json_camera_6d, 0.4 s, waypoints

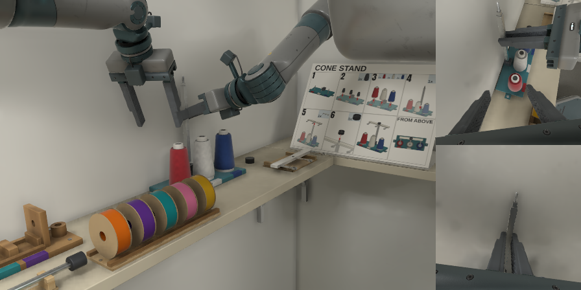R -81 -78 1089, -70 21 68, 64 -21 74, 11. L -131 -56 946, 16 74 65, 96 3 -27, 80. Base. Camera 365, -4 -97 -25
{"right": {"position": [-0.081, -0.078, 1.089], "rotation": [-0.302, -0.953, -0.012, 0.642, -0.213, 0.736], "gripper": 0.011}, "left": {"position": [-0.131, -0.056, 0.946], "rotation": [0.213, -0.674, 0.708, 0.964, 0.026, -0.266], "gripper": 0.080}, "base": [0.000, 0.000, 0.000]}

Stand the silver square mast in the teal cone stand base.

{"right": {"position": [-0.079, -0.073, 1.089], "rotation": [-0.289, -0.957, -0.023, 0.636, -0.210, 0.743], "gripper": 0.001}, "left": {"position": [-0.131, -0.056, 0.946], "rotation": [0.214, -0.674, 0.707, 0.964, 0.029, -0.263], "gripper": 0.080}, "base": [0.000, 0.000, 0.000]}
